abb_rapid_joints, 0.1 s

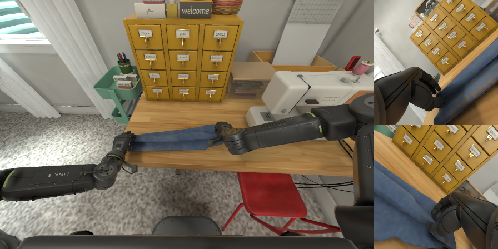R joints 100 44 -129 128 -161 69 -69, 493 -145 786, 24 0 -97, 97 0 24, 19, tips 13 23 105, 18 55 105, 4 55 105, -10 54 102, -24 56 92. L joints 70 73 -118 133 -37 -68 115, 460 253 782, 64 0 -77, -77 0 -64, 14, tips 12 -26 105, 17 -51 105, 3 -53 105, -10 -50 102, -23 -52 92. Torso joints 600. Base. Camera 131 1 1268, 66 0 -75, 0 -100 0
T_ROB_R: MoveAbsJ [100.0,43.7,-128.7,127.9,-161.0,69.0,-68.6], vmax, fine, tool0;
T_ROB_R: g_MoveTo 19.1;
T_ROB_R: Set_thumb [12.7,23.3,104.6];
T_ROB_R: Set_index [17.8,55.0,105.3];
T_ROB_R: Set_middle [3.7,55.0,105.4];
T_ROB_R: Set_ring [-10.5,54.3,102.2];
T_ROB_R: Set_little [-23.5,55.8,91.9];
T_ROB_L: MoveAbsJ [69.9,72.8,-117.9,133.1,-36.5,-68.3,114.7], vmax, fine, tool0;
T_ROB_L: g_MoveTo 13.9;
T_ROB_L: Set_thumb [12.4,-25.6,104.6];
T_ROB_L: Set_index [17.4,-51.5,104.8];
T_ROB_L: Set_middle [3.2,-52.8,105.2];
T_ROB_L: Set_ring [-10.5,-49.7,101.9];
T_ROB_L: Set_little [-23.2,-52.4,91.8];
Set_torso [600.3];
Set_base [0.0,0.0,0.0];

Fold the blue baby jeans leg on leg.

T_ROB_R: MoveAbsJ [101.1,43.9,-128.5,128.5,-158.7,68.7,-69.5], vmax, fine, tool0;
T_ROB_R: g_MoveTo 26.1;
T_ROB_R: Set_thumb [12.7,20.3,104.6];
T_ROB_R: Set_index [17.1,59.0,104.9];
T_ROB_R: Set_middle [3.7,58.4,104.9];
T_ROB_R: Set_ring [-10.5,59.1,102.3];
T_ROB_R: Set_little [-23.7,61.1,91.9];
T_ROB_L: MoveAbsJ [70.6,73.9,-117.6,134.5,-34.7,-67.6,113.3], vmax, fine, tool0;
T_ROB_L: g_MoveTo 24.5;
T_ROB_L: Set_thumb [12.4,-20.6,104.6];
T_ROB_L: Set_index [18.0,-56.3,105.1];
T_ROB_L: Set_middle [3.2,-56.8,105.2];
T_ROB_L: Set_ring [-10.5,-56.7,101.9];
T_ROB_L: Set_little [-23.2,-58.4,91.8];
Set_base [-0.1,-0.1,0.0];
